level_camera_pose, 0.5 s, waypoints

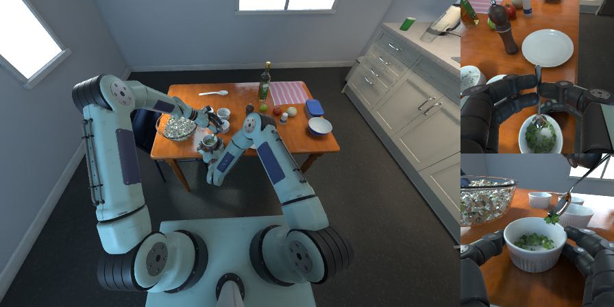R -124 794 630, -18 21 96, 98 0 19, 85, tips 0 -57 176, 15 51 178, -15 49 178. L -56 679 660, 70 67 23, 31 0 -95, 0, tips 0 13 158, 15 -8 160, -15 -8 160. Camera 1576, 0 82 57, 100 0 0
R469699407482521596598500519085t500500500i500500500m500500500 L486670415570567523531500405000t500500500i500500500m500500500

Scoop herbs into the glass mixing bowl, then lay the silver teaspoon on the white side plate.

R469699407482521596598500519071t500510500i500493499m500493499 L483673416577559524531499405000t500497498i500504498m500502499
